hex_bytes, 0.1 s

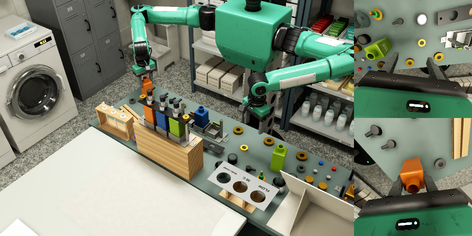R -237 1071 1547, 0 100 -1, -86 0 -50, 49. L 248 992 1087, -1 100 0, -55 -1 83, 72. Base. Camera 1162, -5 65 76, 100 7 0

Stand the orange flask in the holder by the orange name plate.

7FC8027FF80080080098D7E36B88008037F3690580800800800
